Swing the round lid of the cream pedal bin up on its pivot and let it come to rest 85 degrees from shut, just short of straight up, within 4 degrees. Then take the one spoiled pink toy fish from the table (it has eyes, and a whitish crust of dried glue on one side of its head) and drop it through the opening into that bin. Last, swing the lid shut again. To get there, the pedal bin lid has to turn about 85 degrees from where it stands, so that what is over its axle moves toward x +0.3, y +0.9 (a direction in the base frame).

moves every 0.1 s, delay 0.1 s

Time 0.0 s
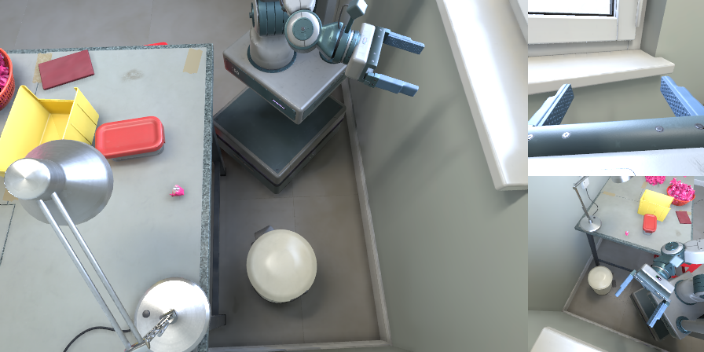C569 R580631348594507466467486407110e514586446

hold
R500501499502499501500
R501503496505499504500
R501505493509498506500
R500506491511498508500
R497508488512500509500
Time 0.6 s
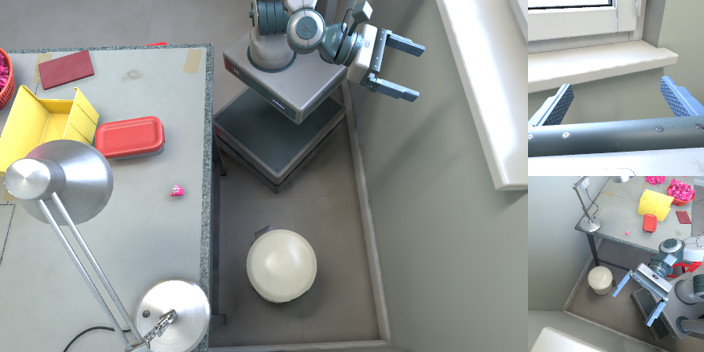C569 R580632346594516469470493405110e514586444

R494509486513502511500
R491511483514504512500
R489512481513505512500
R487513480512507513500
R484513479511509513500
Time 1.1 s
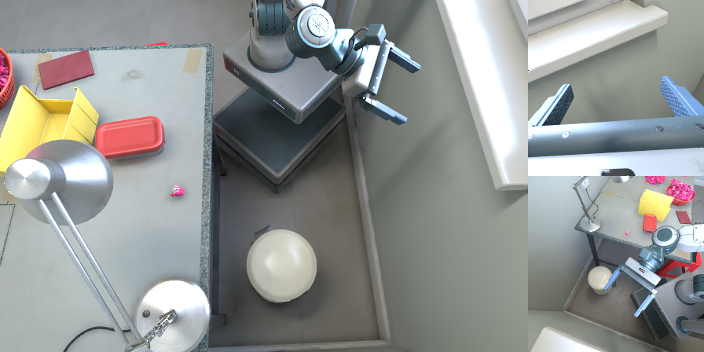C569 R575638337586543471464510407110e514586438

R482514479510510512500
R481515478509511512500
R479516477508513512500
R478518476507514512500
R477521475505514512500
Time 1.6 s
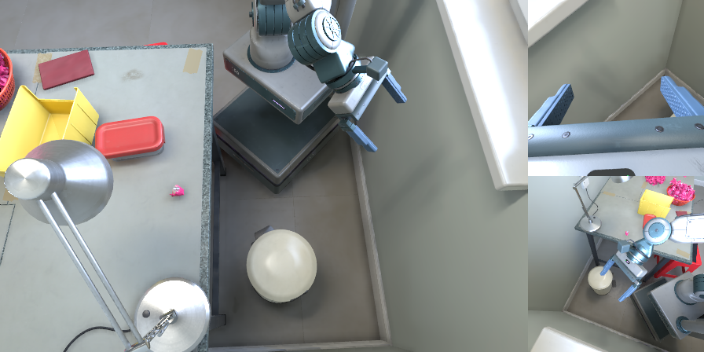C569 R565647325566566465442516420110e515587431

R476525475504514512500
R476532475503515512500
R477539475502514512500
R480547479501512511500
R483551484500510509500
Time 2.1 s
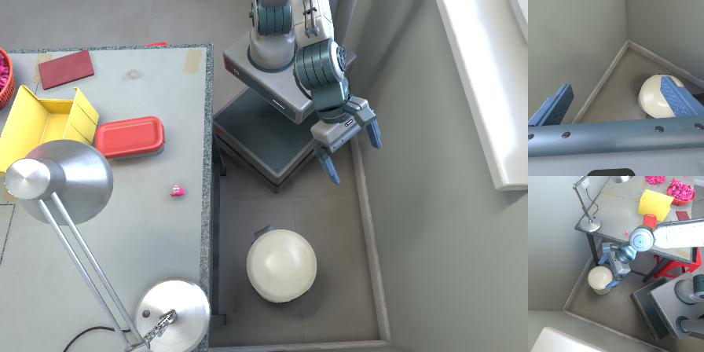C569 R552664312539581456421505439110e516588421

R487553489499507508500
R489555492499505508500
R490556495500504507500
R490555498500504506500
R489554500499504506500
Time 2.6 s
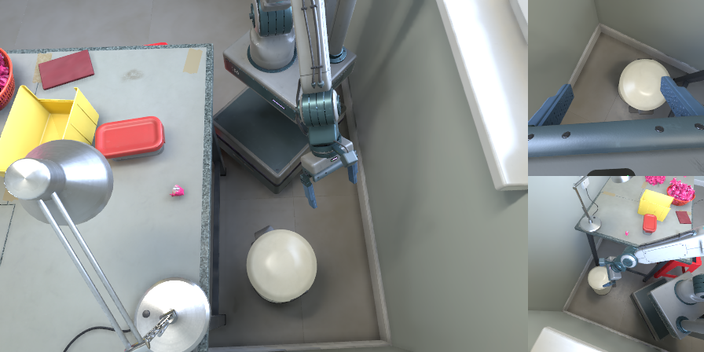C569 R545694306522585452414493449110e519593407

R489554501498503506500
R487554502498504506500
R485554503498504506500
R484553504497504506500
R482552504497505506500
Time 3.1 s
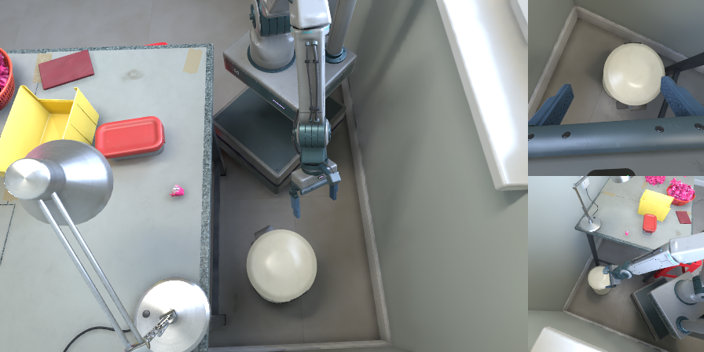C569 R538724307509585448413482455110e523601390

R481551504496505505500
R479551505495505505500
R476549505495506506500e505536465
R476548506494506506500e507540466
R475548506492507505500e503545466
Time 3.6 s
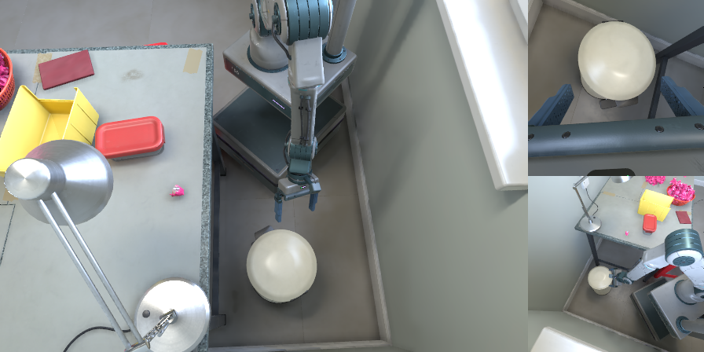C569 R527752310494581441411469466110e524618371

R473548507491507504500e500550467
R474546508490507503500e498554469
R474544510489507502500e495558471
R477540511488507501500e495558476
R481535511489506500500e495555482
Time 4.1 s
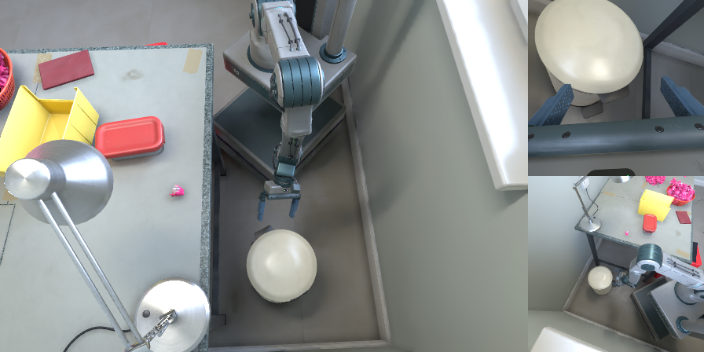C569 R513778314481569430410460484110e524646353

R485528510490505499500e489546487
R488521510492504499500e479539491
R493513507495502499500e481525495
Re490509498
hold
